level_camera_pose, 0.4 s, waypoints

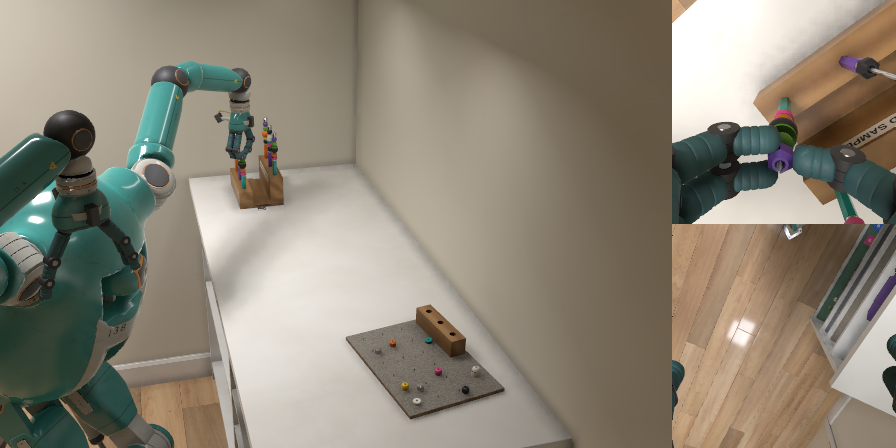R -391 606 1087, -1 100 0, 71 0 70, 126, tips 0 -75 146, 12 74 147, -12 74 147. L -277 817 2181, 0 100 -1, 41 0 91, 6, tips 0 13 129, 12 -10 130, -12 -11 130. Base. Camera 1772, 0 43 90, 100 0 0
R402652522499600500571500570126t500500500i500500500m500500500 L431704795500600499541500591006t500500500i500500500m500500500 B500500500

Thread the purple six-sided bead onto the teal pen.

L431705795500600500541500591000t500498499i500501499m500501499
